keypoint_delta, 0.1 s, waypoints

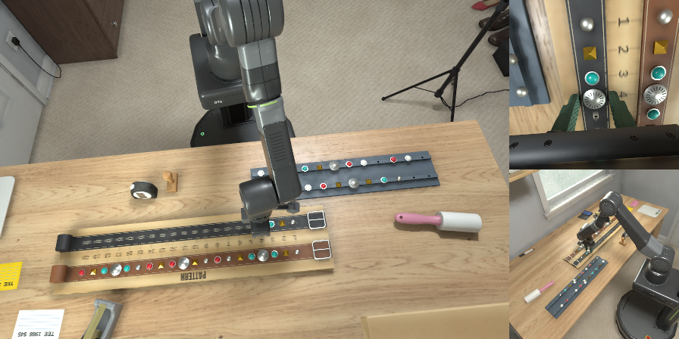R -29 888 253, 0 100 0, 9 0 -100, 42. Base. Camera 928, -5 90 43, 100 5 0

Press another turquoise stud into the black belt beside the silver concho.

R499499500502500496501500505 B500499500
